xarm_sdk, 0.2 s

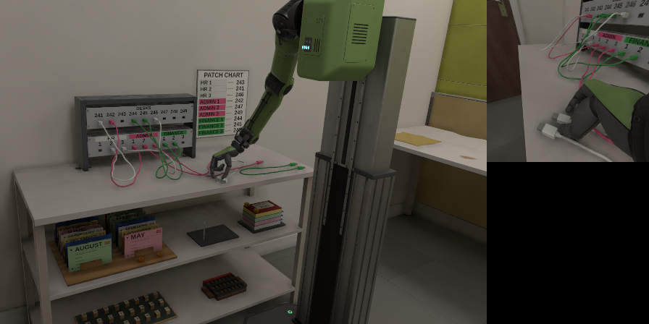R 105 -519 766, 31 37 -88, 75 -66 -1, 15, tips 15 25 124, 15 68 126, 6 44 74, -10 40 66. Base. Camera 942 915 1352, -53 -79 -30, -84 54 7
arm.set_servo_cartesian([104.6, -518.6, 766.2, -179.5, -28.8, 48.5])
arm.set_gripper_position(137)
arm.move_thumb(15.1, 25.3, 124.3)
arm.move_index(15.3, 67.7, 125.6)
arm.move_middle(6.4, 43.8, 74.4)
arm.move_ring(-9.9, 40.3, 66.4)
base.move(0.0, 0.0, 0.0)

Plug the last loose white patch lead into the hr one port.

arm.set_servo_cartesian([103.3, -516.7, 765.1, -179.6, -29.0, 48.5])
arm.set_gripper_position(138)
arm.move_thumb(15.3, 25.8, 124.2)
arm.move_index(14.9, 67.3, 125.6)
arm.move_ring(-9.9, 40.3, 66.5)
